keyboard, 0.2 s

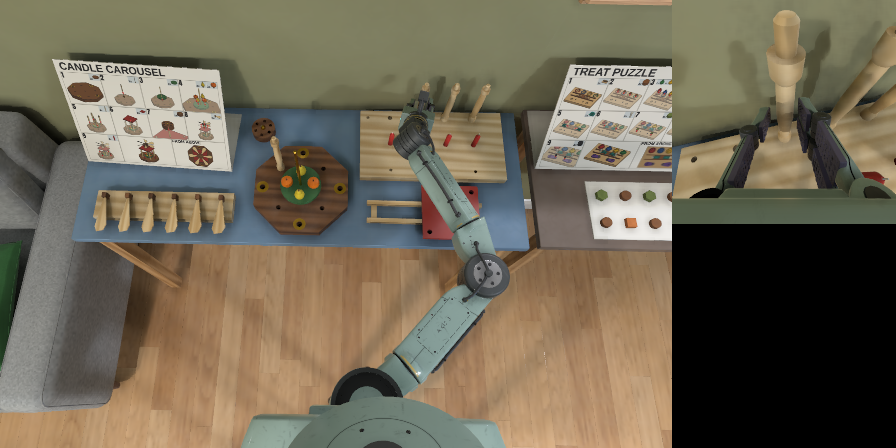R 236 1142 756, 23 58 79, 96 0 -28, 35. Base. Camera 1236, 0 94 33, 100 0 0

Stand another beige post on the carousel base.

> f1 w2 x26
